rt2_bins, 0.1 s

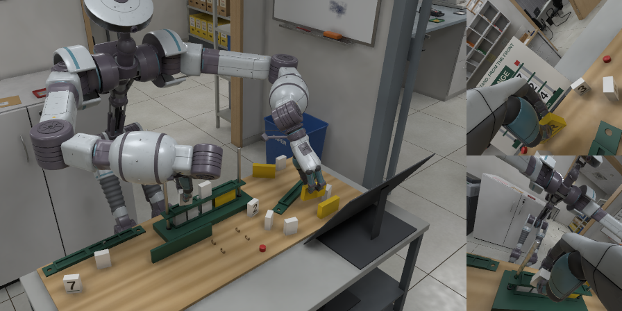R 678 -106 181, -19 -1 -98, -94 30 18, 14, tips 21 40 153, 30 74 155, 6 75 154. L 836 295 129, 4 24 -97, -98 18 0, 14, tips 21 -40 152, 30 -74 154, 6 -75 154. Base. Camera 1683 -666 988, -69 52 -51, 60 80 0

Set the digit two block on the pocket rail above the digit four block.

0 122 127 126 127 130 146 254 128 128 128 128 128 128 128 128 128 128 128 128 128 128 128 255 128 128 128 128 128 128 128 128 128 128 128 128
